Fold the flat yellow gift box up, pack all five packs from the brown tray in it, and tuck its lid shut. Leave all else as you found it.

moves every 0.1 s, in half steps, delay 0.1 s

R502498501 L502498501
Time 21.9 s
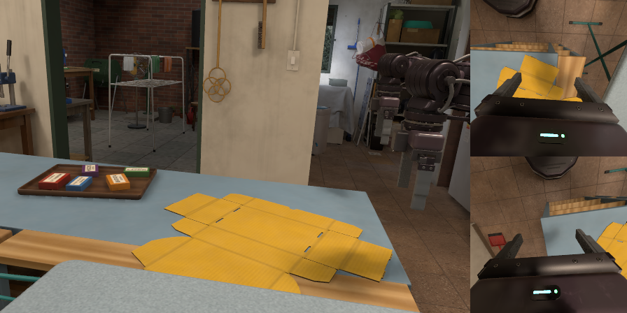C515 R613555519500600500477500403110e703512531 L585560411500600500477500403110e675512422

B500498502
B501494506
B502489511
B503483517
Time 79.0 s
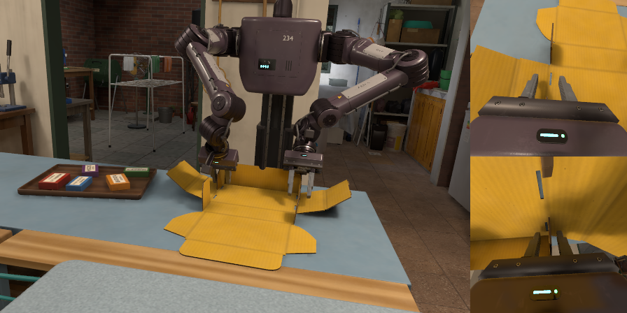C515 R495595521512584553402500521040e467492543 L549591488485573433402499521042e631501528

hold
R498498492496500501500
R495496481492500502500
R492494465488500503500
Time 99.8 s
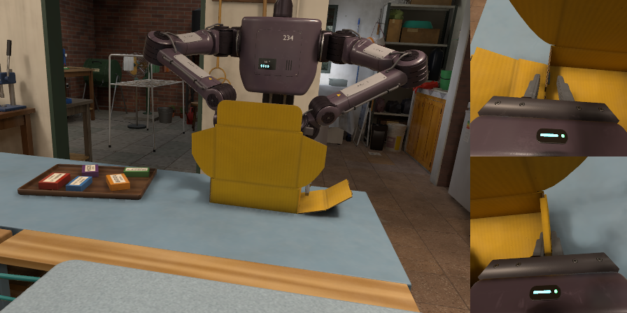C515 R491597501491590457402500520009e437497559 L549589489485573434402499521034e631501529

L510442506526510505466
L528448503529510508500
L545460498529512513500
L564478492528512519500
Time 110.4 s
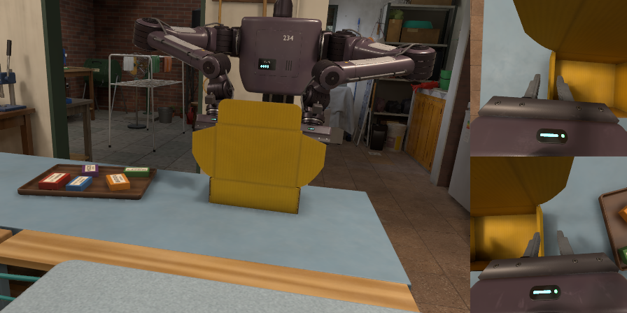C515 R483573509493589454401499514034e427486568 L553573493485588455403495523034e635497530

R412496543507476502500 L552474506506514527500
R408502536509476502500e452498603 L560480506506516529500
R406504527509476502500e466498593 L560482506504516530500
R404506513509474502500e477502575 L560482506504516530500
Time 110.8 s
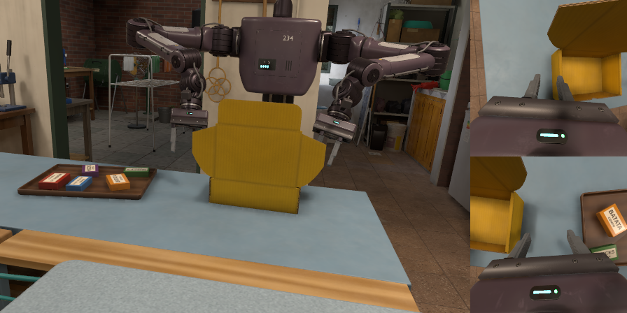C515 R464572517500591459400498497074e414484592 L565568494463585462409475532034e655493548

R402508500509474502500e487502551 L559482504506516529500
R401510488509474502500e494500524 L553484504506514527500
R401510480509476502500 L545486506505512524500
R400510478509476504500 L533488505502510516500
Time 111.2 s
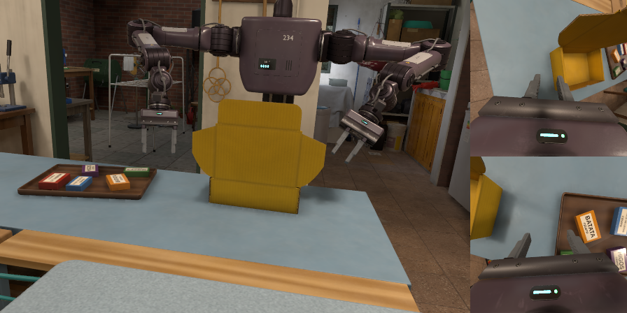C515 R443574516506594466403498477074e411485605 L577564495442576471420455541034e666489567

R403510482509476504500 L522492504501506510500
R414508483507478502500 L509496504
R426506488504482501500
R448504492504486501500
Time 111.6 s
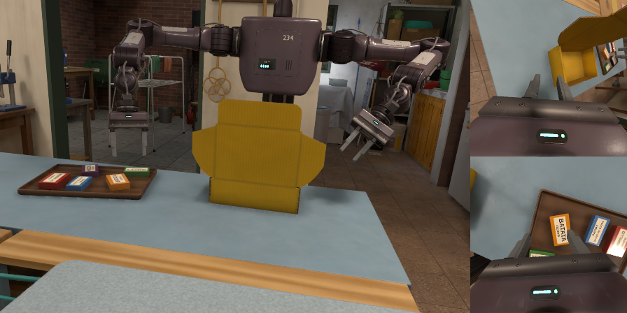C515 R423577512510596473408499461074e412484602 L581562495436572474425450543034e668488572

R467502495502492501500
R485500498501496502500
hold
hold
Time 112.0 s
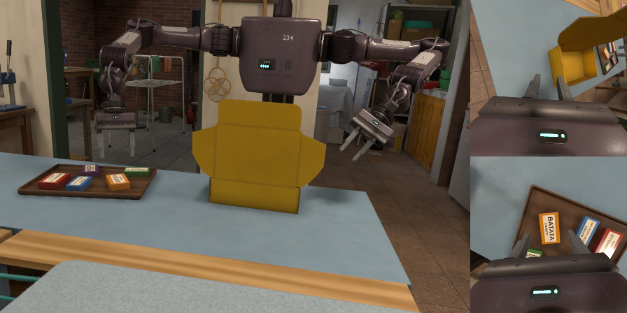C515 R416577511511596476411499455074e412484598 L581563495436572474425450543034e668488572

hold
hold
R502498499 L501500504
L503500503
R502498499
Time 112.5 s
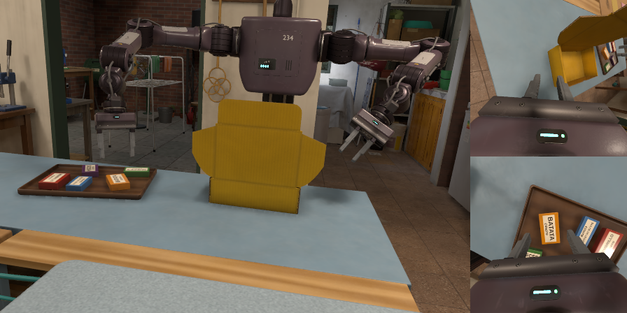C515 R416577511511596475410499456074e412484598 L581563495436572474425450543034e668488572

hold
hold
hold
R500518500502500499500
R499538498
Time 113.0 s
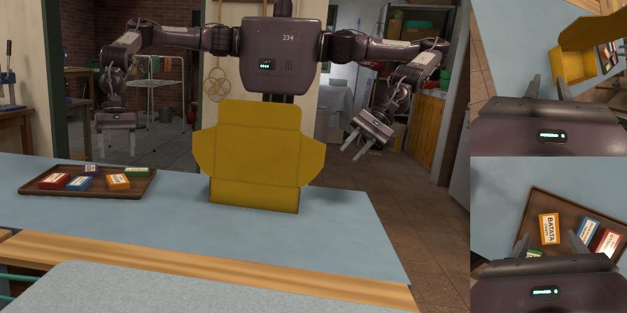C515 R416578510511596475410499456074e413484598 L581563495436572474425450543034e668488572

R499556498502500499500e508510469
R500566500
R500558500
R501546502
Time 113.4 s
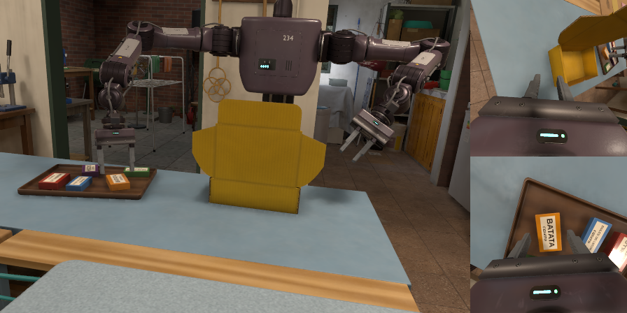C515 R416591510512597477410500456074e414487593 L581563495436572474425450543034e668488572

R501530502 L501498504
R501518504
hold
R501502502
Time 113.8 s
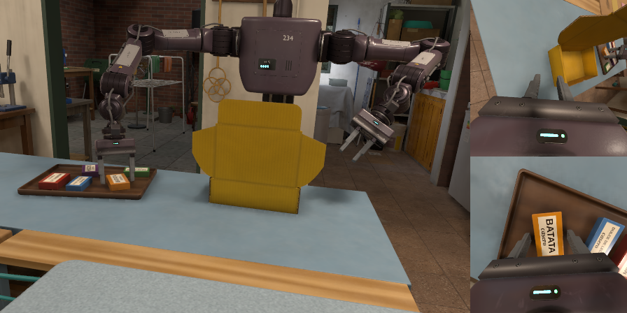C515 R416597510512597477410500456074e415490590 L581563495436572474425450543034e668488572

R501500502500500500497
R501498502
hold
R501498502500500500497
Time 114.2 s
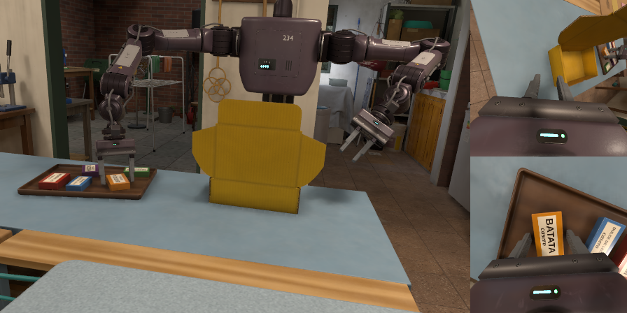C515 R416597510512597477410500456071e415490590 L581563495436572474425450543034e668488572

hold
R501498502500500500497
hold
R501498502500500500497
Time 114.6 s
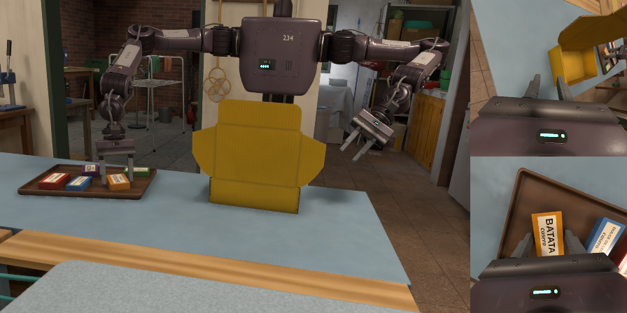C515 R416597510512597477410500456067e415490590 L581563495436572474425450543034e668488572

hold
R501498502500500500497
hold
R501498502498500501497
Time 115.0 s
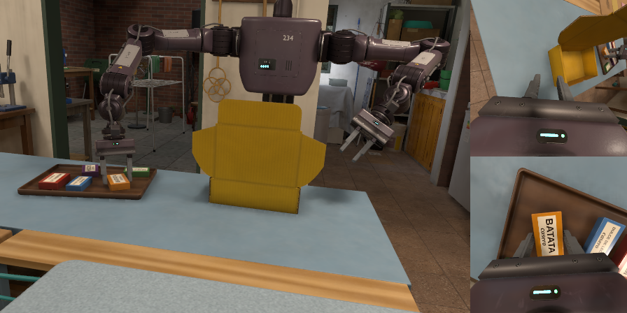C515 R416597510512597477410500456061e415490590 L581563495436572474425450543034e668488572

hold
R501498502500500500497
hold
R501498502500500500497
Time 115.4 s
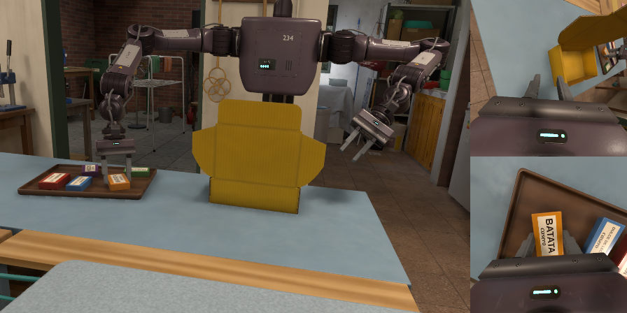C515 R416597510512597477410500456055e415490590 L581563495436572474425450543034e668488572

hold
R501500502500500500497
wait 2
R501490502
R501480502
R505464503
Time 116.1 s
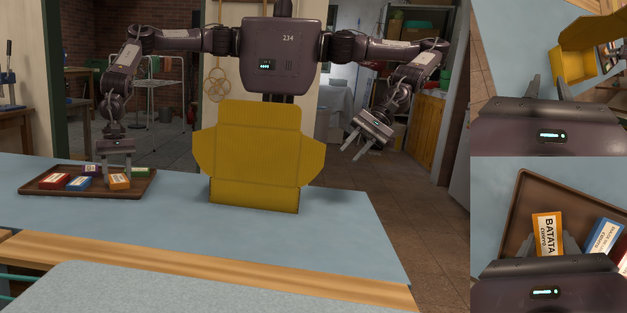C515 R416596510512597477410500456054e415490590 L581563495436572474425450543034e668488572

R510452506500502500500
R527444507500504500500
R544446510500508500500
R565454515500510500500
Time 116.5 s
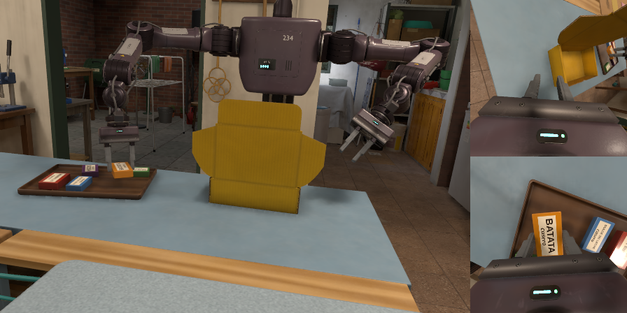C515 R420586511511597477409500458054e414487594 L581563495436572474425450543034e668488572

R583464520500514500500
R594468523500516500500
R598470524500516500500e501488498
R598472524500516500500
